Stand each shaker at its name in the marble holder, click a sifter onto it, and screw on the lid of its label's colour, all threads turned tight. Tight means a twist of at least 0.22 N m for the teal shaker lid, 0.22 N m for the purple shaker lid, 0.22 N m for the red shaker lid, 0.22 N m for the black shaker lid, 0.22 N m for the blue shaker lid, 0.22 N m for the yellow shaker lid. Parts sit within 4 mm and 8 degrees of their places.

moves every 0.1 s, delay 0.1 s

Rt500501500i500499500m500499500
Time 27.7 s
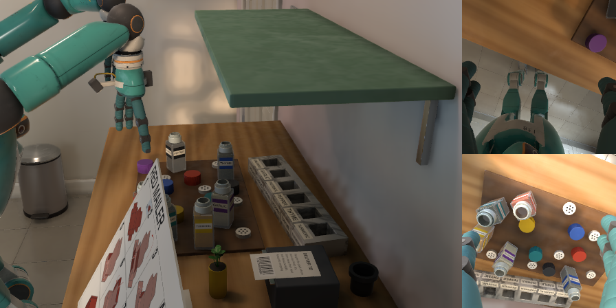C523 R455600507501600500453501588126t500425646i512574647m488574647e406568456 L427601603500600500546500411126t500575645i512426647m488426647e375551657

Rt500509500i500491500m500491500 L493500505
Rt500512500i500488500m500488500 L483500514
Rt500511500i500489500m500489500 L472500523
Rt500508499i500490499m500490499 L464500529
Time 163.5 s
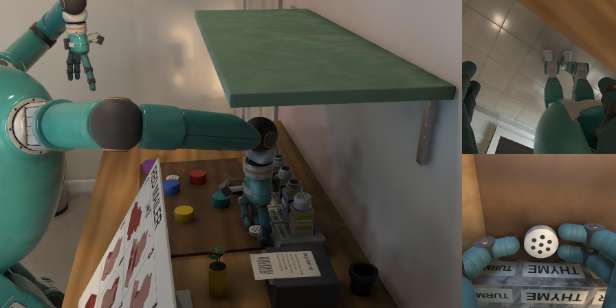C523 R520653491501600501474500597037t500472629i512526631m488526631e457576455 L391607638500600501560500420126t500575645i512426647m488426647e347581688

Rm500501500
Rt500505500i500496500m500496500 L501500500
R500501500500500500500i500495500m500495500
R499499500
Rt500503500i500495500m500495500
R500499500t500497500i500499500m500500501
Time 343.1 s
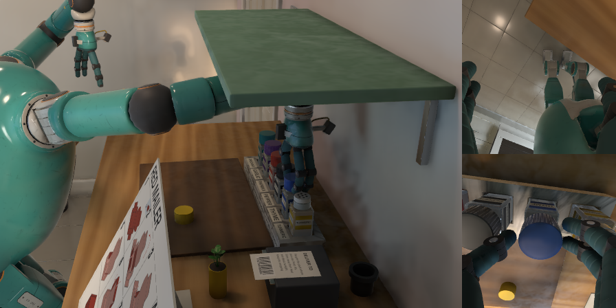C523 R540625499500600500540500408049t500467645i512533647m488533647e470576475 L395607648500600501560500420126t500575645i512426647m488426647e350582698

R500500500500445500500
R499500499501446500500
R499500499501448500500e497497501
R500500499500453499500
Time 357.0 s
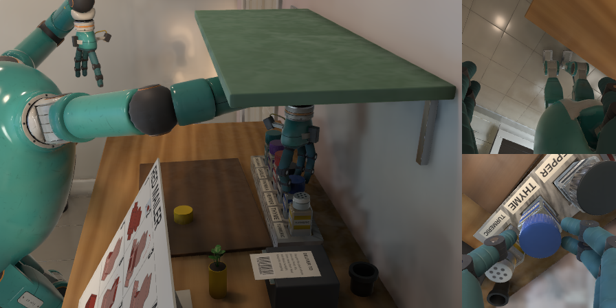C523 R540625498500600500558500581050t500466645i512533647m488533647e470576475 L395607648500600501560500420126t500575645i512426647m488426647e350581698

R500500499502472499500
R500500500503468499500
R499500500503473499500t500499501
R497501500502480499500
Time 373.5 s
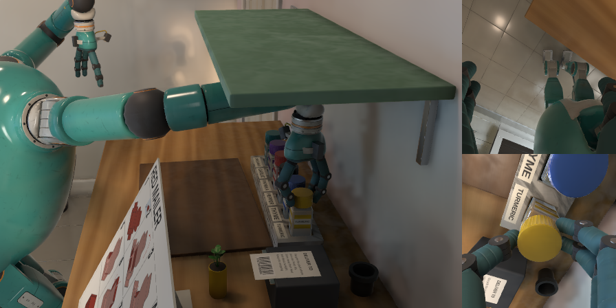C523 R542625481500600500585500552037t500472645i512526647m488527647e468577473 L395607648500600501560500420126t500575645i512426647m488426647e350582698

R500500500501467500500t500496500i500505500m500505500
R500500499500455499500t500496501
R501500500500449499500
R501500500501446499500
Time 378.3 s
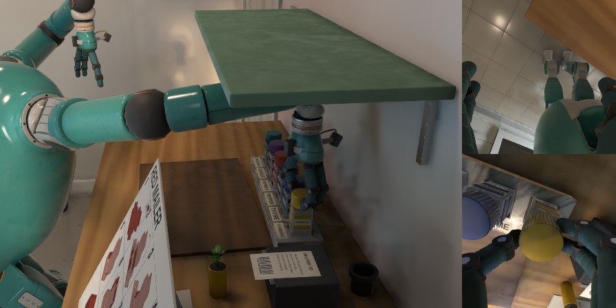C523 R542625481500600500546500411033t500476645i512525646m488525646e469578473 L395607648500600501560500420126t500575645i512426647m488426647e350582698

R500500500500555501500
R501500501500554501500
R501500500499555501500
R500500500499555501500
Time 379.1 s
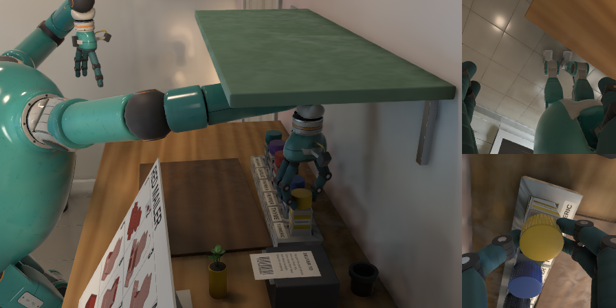C523 R542625481501600500405501470033t500476645i512526646m488526646e469578473 L395607648500600501560500420126t500575645i512426647m488426647e350582698

R500500500499554501500
R500500500499555501500
R499500500500555501500
R499500500500555501500
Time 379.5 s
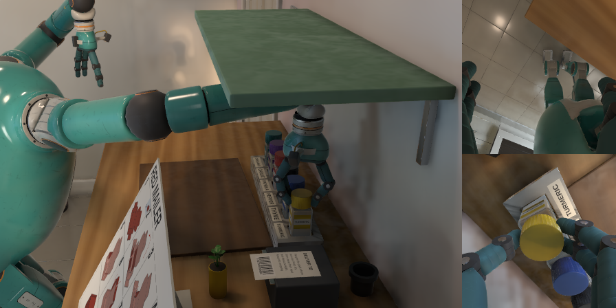C523 R542625481500600499413501549033t500476645i512526646m488526646e469578473 L395607648500600501560500420126t500575645i512426647m488426647e350582698

R499500500500555501500
R499500500500554501500
R499500500500555501500
R499500500500555501500
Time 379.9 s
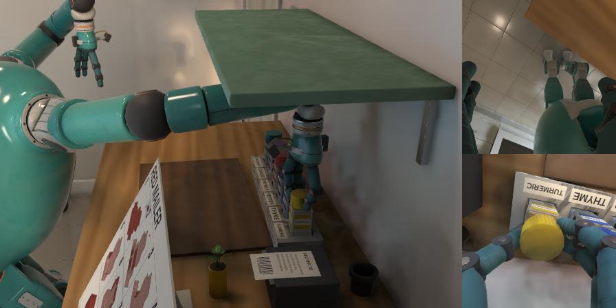C523 R542626481500600499476501597033t500476645i512526647m488526647e469578473 L395607648500600501560500420126t500575645i512426647m488426647e350582698

R500500500500553501500
R500499501500545501500t500531485i500473489m500472489
R500500501500535501500
R500500501500527500500
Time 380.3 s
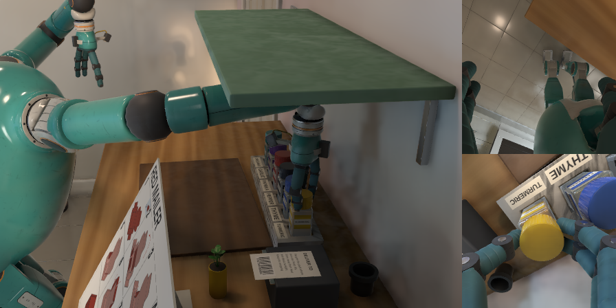C523 R542626481499600500546500589033t500476645i512526646m488526646e469578473 L395607648500600501560500420126t500575645i512426647m488426647e350582698

R500500501500521500500
R500499500500512500500
R500499501
hold
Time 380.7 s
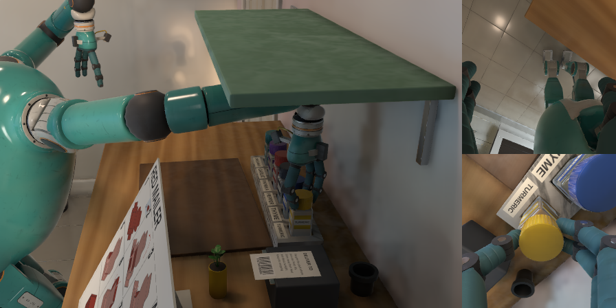C523 R542626481499600500565500576033t500476645i512525646m488526646e469578473 L395607648500600501560500420126t500575645i512426647m488426647e350582698

hold
hold
hold
hold
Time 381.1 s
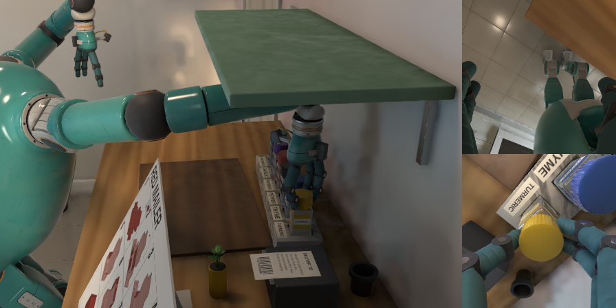C523 R542626481500600500565500576033t500476645i512525646m488526646e469578473 L395607648500600501560500420126t500575645i512426647m488426647e350582698

hold
hold
R500498500t500523491i500481494m500480494
R500497500500500500500t500507498i500494499m500494499
R500498500500499500500t500499500i500501500m500501500
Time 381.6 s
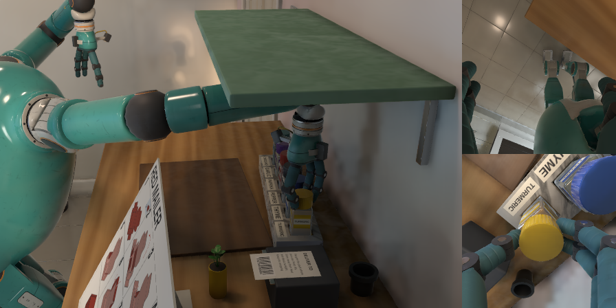C523 R542625481500600500566500575033t500476645i512525646m488526646e469578473 L395607648500600501560500420126t500575645i512426647m488426647e350582698

Rt500498500i500502500m500502500
Rt500497500i500503500m500503500
Rt500496500i500504500m500504500
Rt500492500i500507500m500507500
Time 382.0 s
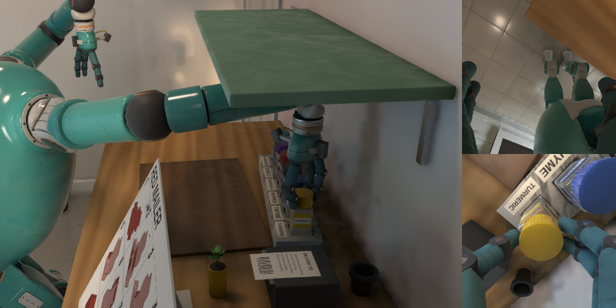C523 R542625481500600500565500576039t500472645i512528647m488528647e469578473 L395607648500600501560500420126t500575645i512426647m488426647e350582698

Ri500505500m500505500
R500500500500496500500
R500500500501492500500
R500500500502488499500
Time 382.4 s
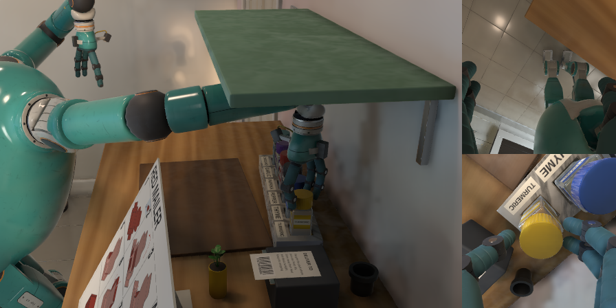C523 R542625481500600500565500576051t500466645i512534647m488534647e469578473 L395607648500600501560500420126t500575645i512426647m488426647e350582698

R500500499502485498500
R500500499502483498500
R500500500502482499500
R500500500502482499500
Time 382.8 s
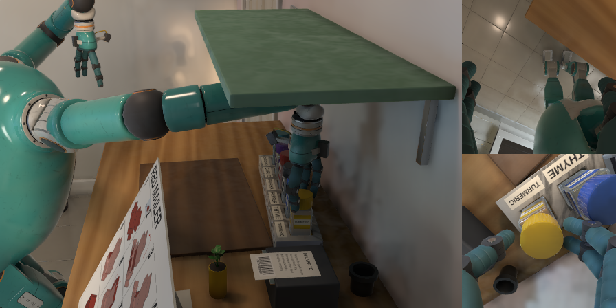C523 R542625481501600503545497589052t500465645i512534647m488534647e468577472 L395607648500600501560500420126t500575645i512426647m488426647e350582698

R500500500502482499500
R499500500502482499500
R496500501503484501500i500501500
R485499501503489507500
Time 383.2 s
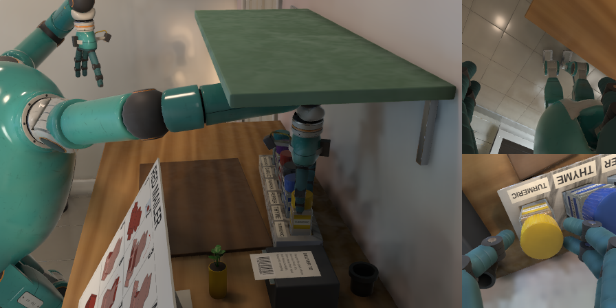C523 R542625481501600506519494598052t500465645i512534647m488534647e468577472 L395607648500600501560500420126t500575645i512426647m488426647e350582698

R473500502502495514500
R464505504501498517500
R459510506500499517500
R454514506499499515500
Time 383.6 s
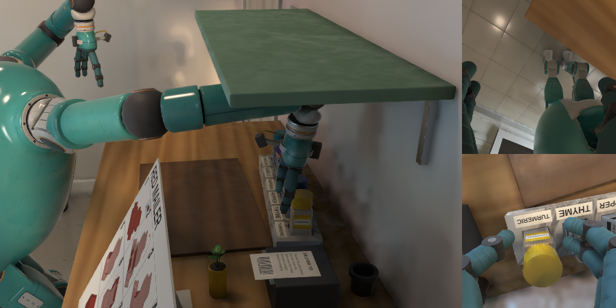C523 R531626482483598509510493599053t500465645i512534647m488534647e467576472 L395607648500600501560500420126t500575645i512426647m488426647e350582698

R450517506498500513500
R448518504498500510500
R451516503498499508500e475478493
R461511502498499506500e480485494
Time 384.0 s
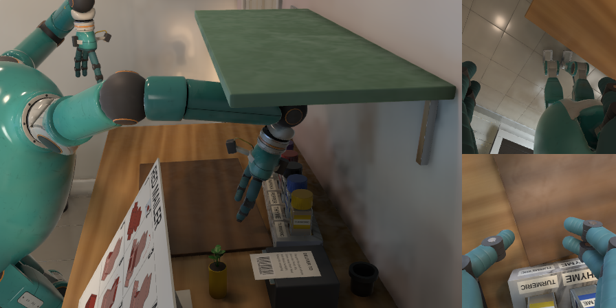C523 R510633485465593506510497599053t500465645i512535647m488534647e458567468 L395607648500600501560500420126t500575645i512426647m488426647e350582698

R473508502499499504500
R486504501
hold
hold
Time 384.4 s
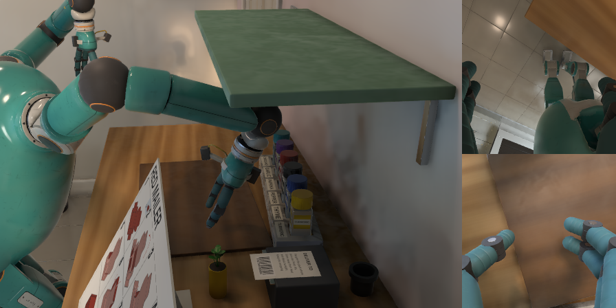C523 R497636485459591504509500600053t500465645i512535647m488534647e451562467 L395607648500600501560500420126t500575645i512426647m488426647e350581698

hold
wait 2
R501500500499500500500
hold
hold
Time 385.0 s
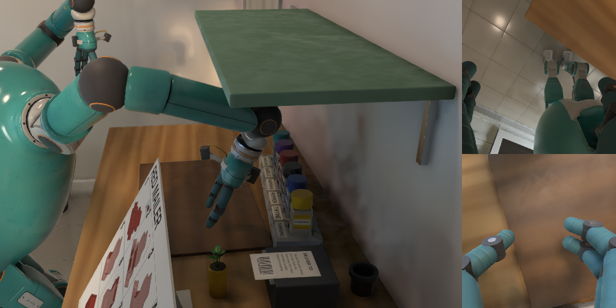C523 R497636485459591504509500600053t500465645i512535647m488534647e451562467 L395607648500600501560500420126t500575645i512426647m488426647e350581698

hold
hold
hold
hold
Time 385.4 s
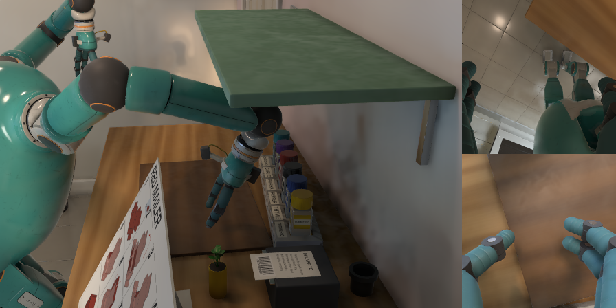C523 R497636485459591503509500600053t500465645i512535647m488534647e452562467 L395607648500600501560500420126t500575645i512426647m488426647e350581698

hold
hold
hold
hold
